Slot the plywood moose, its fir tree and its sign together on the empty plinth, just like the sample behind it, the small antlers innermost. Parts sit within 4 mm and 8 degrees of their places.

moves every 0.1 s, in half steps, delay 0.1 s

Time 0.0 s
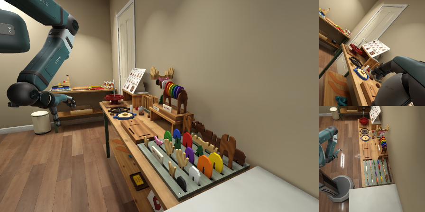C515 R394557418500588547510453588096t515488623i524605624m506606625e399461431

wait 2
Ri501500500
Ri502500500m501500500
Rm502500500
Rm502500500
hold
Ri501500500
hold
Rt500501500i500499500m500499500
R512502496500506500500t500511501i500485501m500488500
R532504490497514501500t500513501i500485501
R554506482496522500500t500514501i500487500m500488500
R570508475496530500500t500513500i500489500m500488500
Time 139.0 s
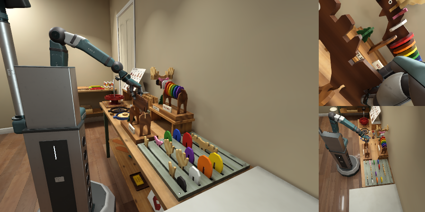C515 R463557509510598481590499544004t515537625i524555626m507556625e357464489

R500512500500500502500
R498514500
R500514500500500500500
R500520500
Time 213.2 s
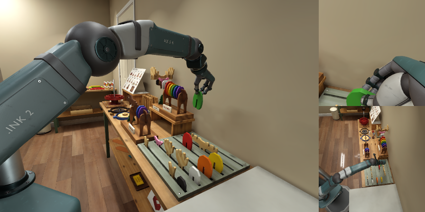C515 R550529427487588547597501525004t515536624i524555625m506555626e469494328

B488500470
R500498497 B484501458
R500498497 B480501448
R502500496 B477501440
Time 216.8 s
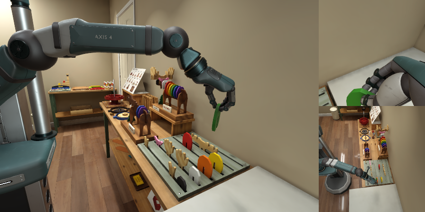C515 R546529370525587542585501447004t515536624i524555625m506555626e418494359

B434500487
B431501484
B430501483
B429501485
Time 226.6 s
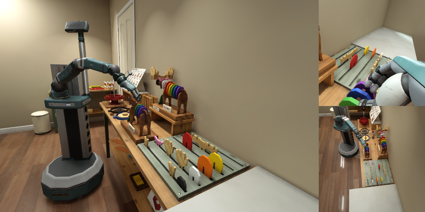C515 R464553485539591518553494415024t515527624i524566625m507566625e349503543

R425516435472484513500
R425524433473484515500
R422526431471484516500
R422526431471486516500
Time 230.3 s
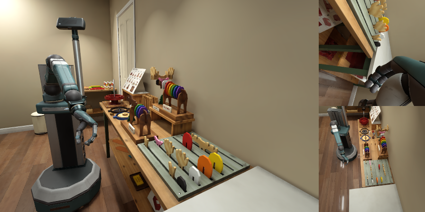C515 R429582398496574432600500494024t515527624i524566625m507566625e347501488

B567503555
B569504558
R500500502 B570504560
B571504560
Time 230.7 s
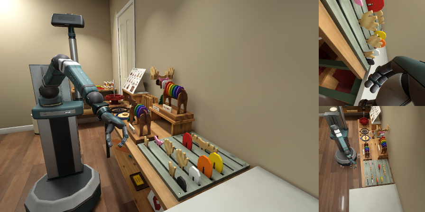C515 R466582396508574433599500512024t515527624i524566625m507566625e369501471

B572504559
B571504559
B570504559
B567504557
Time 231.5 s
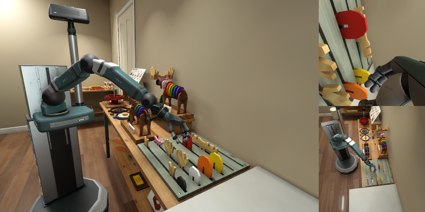C515 R536582412530574439589500545024t515527624i524566625m507566625e419501449

B547503540
R500498500 B542502534
B536502528
R498498499 B530501524
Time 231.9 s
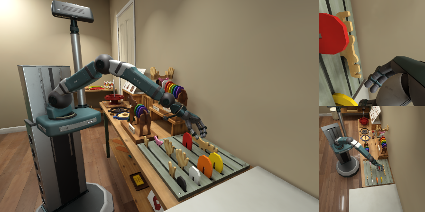C515 R557582422537574443584500555024t515527624i524566625m507566625e437501446

B523501518
R497500498 B516501512
B509501507
hold
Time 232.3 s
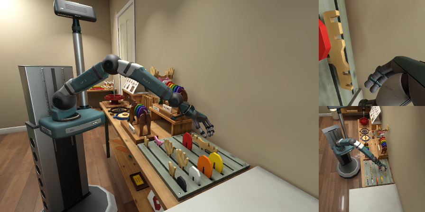C515 R565583426539574445582500558024t515527624i524566625m507566625e444501445

hold
hold
hold
hold
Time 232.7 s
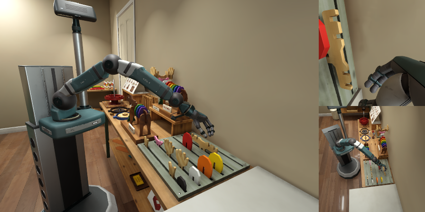C515 R564582426539574445582500558024t515527624i524566625m507566625e444501445

R500498500
hold
hold
hold
R504502473500504500500 B500500500
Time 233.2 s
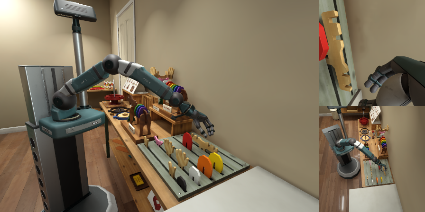C515 R565582426539574445581500558024t515527624i524566625m507566625e444501445

R508504445502510501500
R511510422503514502500
R511518412503514500500
R510540426503512500500
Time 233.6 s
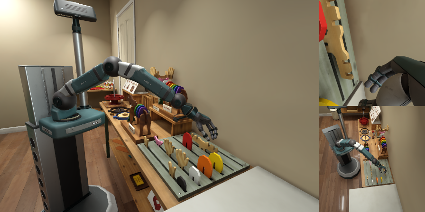C515 R566584414534575443586500552024t515527624i524566625m507566625e446507439

R507558449502508501500
R502560471
R500548490
R498526499
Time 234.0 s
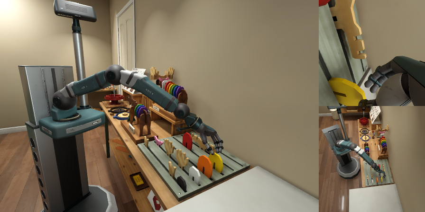C515 R567596404531576442588500547024t515527624i524566625m507566625e450515436

hold
R500500500
hold
Rt500504500i500495500m500495500
hold
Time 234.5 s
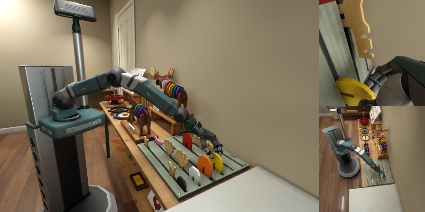C515 R567598404531575442588500547023t515527624i524566625m507566625e450516436

Rt500504500i500495500m500495500
Rt500504500i500495500m500494500
Ri500495500m500495500
Rt499503500i500494500m500494500
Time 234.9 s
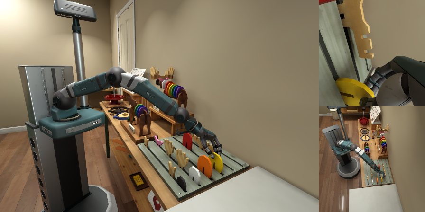C515 R567598404531575442588500547011t516533624i524559626m507558626e450516436

Rt499504500i500494500m499494500
Rt500502501i500494500m499494500
Rt500502499i499498499m500498499
Rt501507497i499498498m500498497
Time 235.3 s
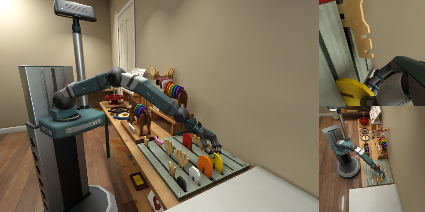C515 R567597404531575442588500547006t515533625i524554626m506553627e450516436

Rt501512496i499497498m500497497
hold
Ri499495498m499495498
hold
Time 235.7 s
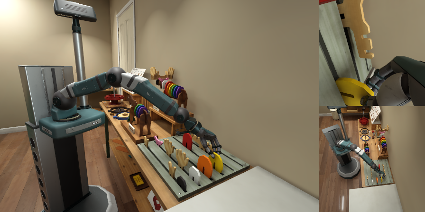C515 R567598404531575442588500547005t515535624i524555625m507555625e450516436

hold
hold
hold
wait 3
R500496500
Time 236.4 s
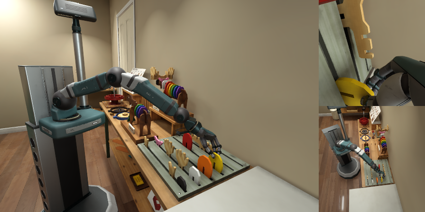C515 R567598404531575442588500547005t515535624i524554625m506554625e450516436

R500478500
R498458503
R485444516
R471436533500496500500
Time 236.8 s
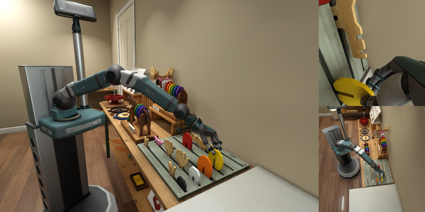C515 R566590406531575442588500548005t515535624i524554625m506554625e448510437

R456442555500494500500
R444454570500492500500
R437464575500490500500
R436470580500490503500
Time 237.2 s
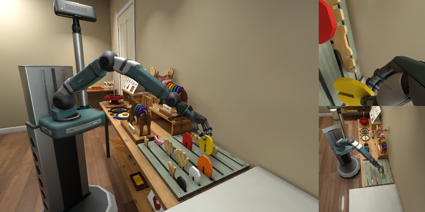C515 R555579420535575444585499553005t515535624i524554625m506554625e438494443

R436472580500488503500
R436472580500488500500
R435472581500488500500
R435474581502488501500
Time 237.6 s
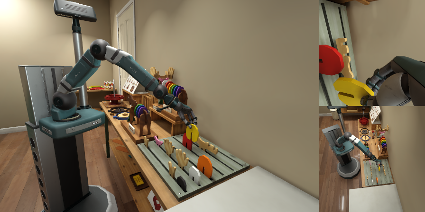C515 R541573437540575447580500561005t515535624i524554625m506554625e426482450

R436474580500486503500
R435472581500486503500
R437472583502486501500
R437474583500484500500
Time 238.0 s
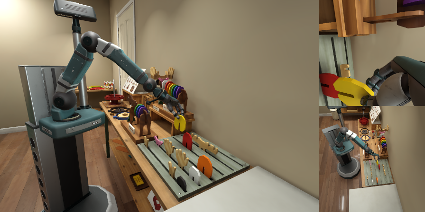C515 R527567455545575452573500569005t515535624i524554625m506554625e413473455

R437474583500482500500
R437472583502482501500
R435472581500482503500
R435472581500482503500
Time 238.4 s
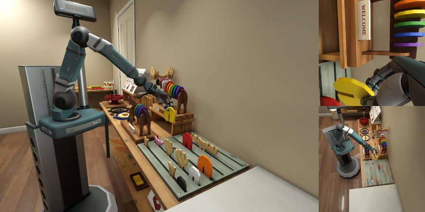C515 R514561472551575458563500578005t515535624i524554625m506554625e399468458

R435472584502480501500
R435472584500480500500
R435472584500478500500
R435472584502478501500
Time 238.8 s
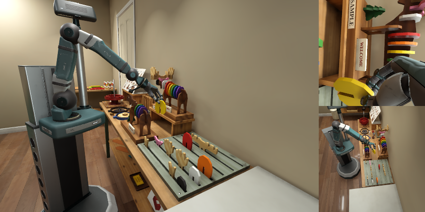C515 R500555489557575466551500586005t515535624i524554625m506554625e387465458

R435472584502478501500
R435472584502478501500
R435472584500476500500
R435472584500476500500
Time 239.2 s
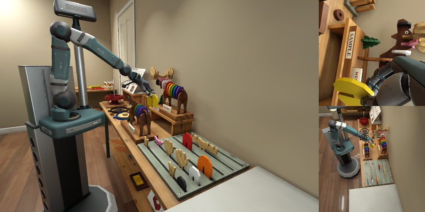C515 R486548507562575476536500593005t515535624i524554625m506554625e377464455

R433472584500476503500
R434472586500476503500
R434472586500474500500
R433472584500474500500
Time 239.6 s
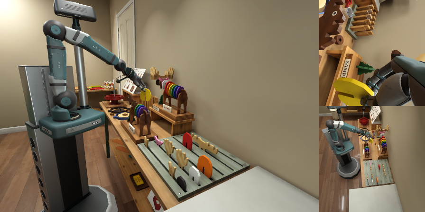C515 R472543524565575487518501598005t515535624i524554625m506554625e373464453

R433472584502476501500
R434472586502476501500
R434472586502476501500
R433472584502476501500
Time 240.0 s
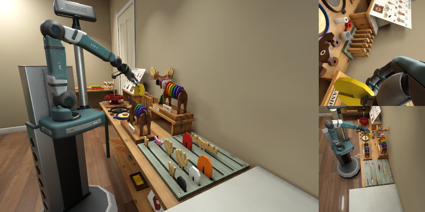C515 R459536542566575499500501600005t515535624i524554625m506554625e372464451

R433472584500476500500
R434472583500476500500
R440474575502480501500
R450478563502484501500
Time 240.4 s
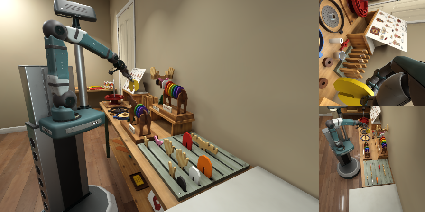C515 R446531559565575510484501599005t515535624i524554625m506554625e374464453

R469488536500490500500t500510497m500495498
R486496514
hold
hold
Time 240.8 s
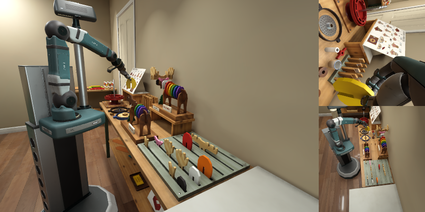C515 R442529564565575513479501598005t515535624i524554625m506554626e374464455

hold
hold
R500500500 B500500498
B500500493
B500500484
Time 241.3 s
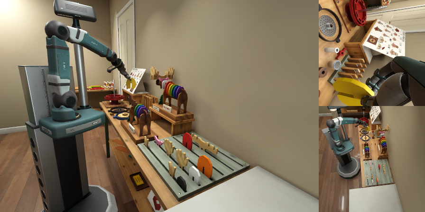C515 R443529563565575513480501598005t515535624i524554625m506554626e374464455

B500500475
R501500498 B500500467
B500500460
B500500452
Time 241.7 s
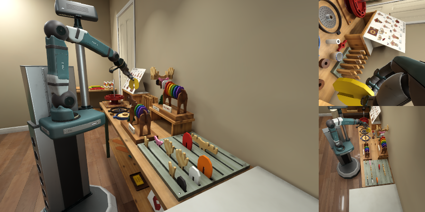C515 R452529555566575506490501599005t515535624i524554625m506554626e374464454

B500500446
R501498498 B500500440
B500500435
B500500430
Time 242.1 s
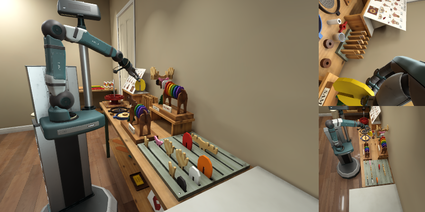C515 R467529537566575494508501600005t515535624i524554625m506554626e372464451

B500500426
B500500422
B500500420
R500500498 B500500419
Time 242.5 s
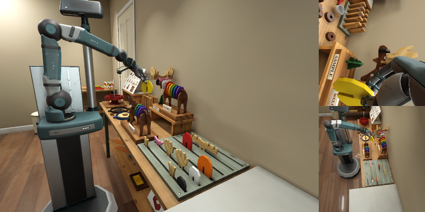C515 R482529510563575479531501595005t515535624i524554625m506554626e369464449

B500500418
B501500418
B501500419
B500500421
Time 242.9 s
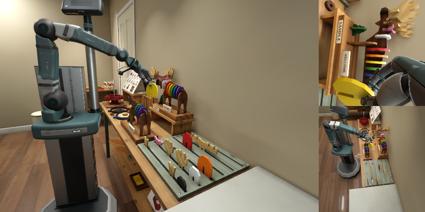C515 R490529478556575464554501584005t515535624i524554625m506554626e366464448

B500500424
B500500427
B500500431
B500500437
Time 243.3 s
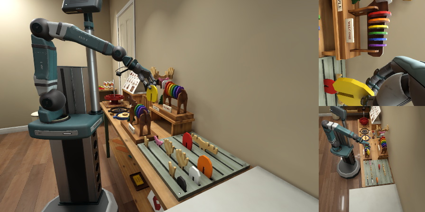C515 R491529449546575453571501570005t515535624i524554625m506554626e363464447

B500500443
R498500501 B500500449
B500500456
B500500464
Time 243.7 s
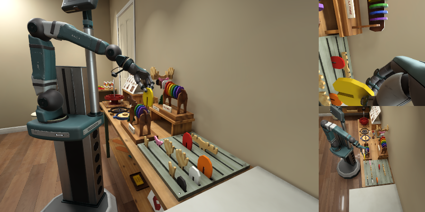C515 R487529429538575446581501558005t515535624i524554625m506554626e360464447

R501500502 B500500471
B500500479
B500500487
R500498500
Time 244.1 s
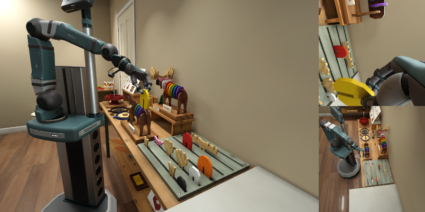C515 R484529421534575444585501553005t515535624i524554625m506554626e359464447

B502500504
B505500511
R500500500 B509500518
B512500525
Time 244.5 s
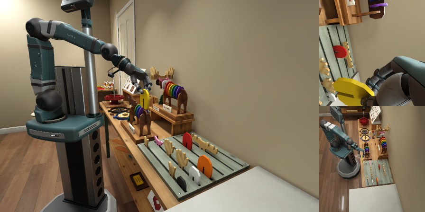C515 R485529422536575444584501555005t515535624i524554625m506554626e359464445

Rt501511497 B515501531
R498500501500500500500 B519501537
B522501542
R500500500 B524501547
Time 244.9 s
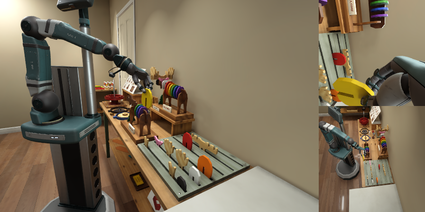C515 R487529428542575449577501564004t515535624i524554625m506555626e359464437

B527501554
B529502559
B532502564
B534502567
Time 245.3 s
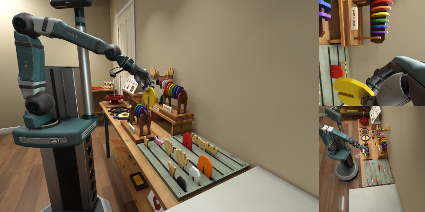C515 R489529439550575457564501577004t515535624i524554625m506555626e362464425

B536503571
B537503575
B538503576
B539503578
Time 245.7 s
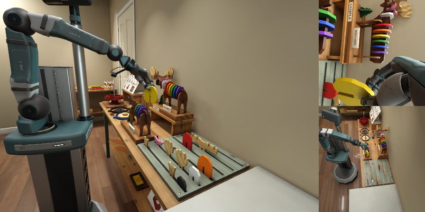C515 R489529453559575470545501589004t515535624i524554625m506555626e368464410

B541503581
R500500502 B542504582
B541504583
B541504582
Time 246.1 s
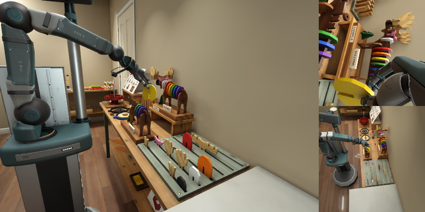C515 R485529467564575486521500598004t515535624i524554625m506555626e379464395

B541504580
B540504579
B539504578
B538503576
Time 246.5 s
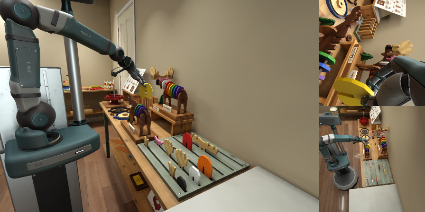C515 R477529480566575502496501600004t515535624i524554625m506555626e393464384

B537503572
B536503570
B534503567
B531503562
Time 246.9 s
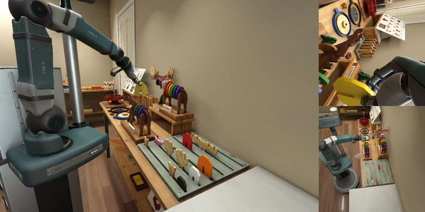C515 R468529490564575517474501596004t515535624i524554625m506555626e408464377

R500498500 B529503557
B527502550
B524502544
B521502539
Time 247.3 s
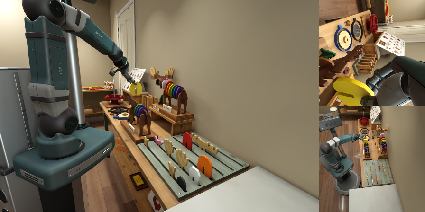C515 R460529496560575528458501591004t515535624i524554625m506555626e420464374

R497500500t502511497m500494497 B518502534
B514501526
R502500499 B511501521
B508501516
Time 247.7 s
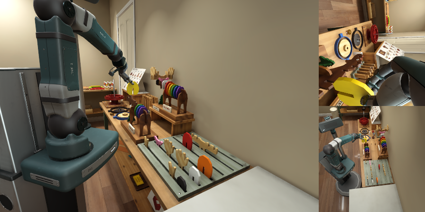C515 R456529498557575533450501586004t515535624i524555625m507554626e426464373

B505501510
B502501505
hold
hold
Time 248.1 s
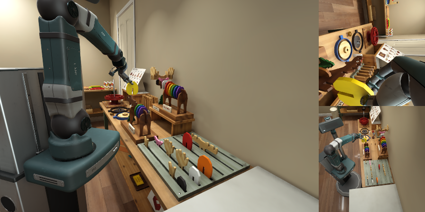C515 R455529498557575534448501586004t516535624i524555625m507554626e428464373

R516516499500502500500 B500500500
R532534499499506498500
R539548499501506497500
R538554500501506497500
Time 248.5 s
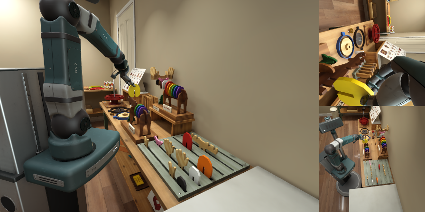C515 R461536498559575532451501587004t516535624i524555625m507554626e429464376

R528552499
R516544499499502498500
R508524497
R503508498
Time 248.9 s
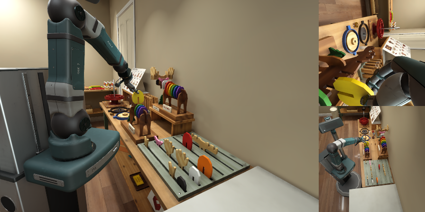C515 R465545498560574530453502588004t516535624i524555625m507554626e430464381

hold
hold
R500502500
R500506500
R500512500
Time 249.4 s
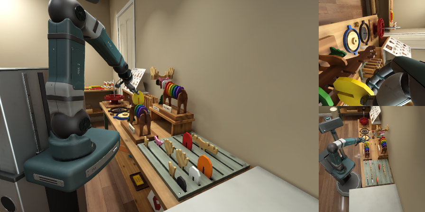C515 R465545498560574530453502588004t516535624i524555625m507554626e430465381

R500514500
R500514500
R499516498
R499520498
